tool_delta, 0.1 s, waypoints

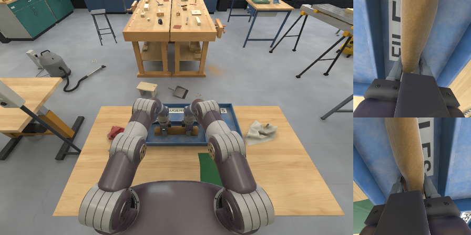R 80 847 531, 0 100 1, -1 -1 100, 50. L -82 846 527, 0 100 0, 0 0 -100, 44. Base. Head 0 52. Camera 1669, 0 79 61, 100 0 0

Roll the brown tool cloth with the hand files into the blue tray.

R500500500500500498500 L500500501 B499500500 E502500
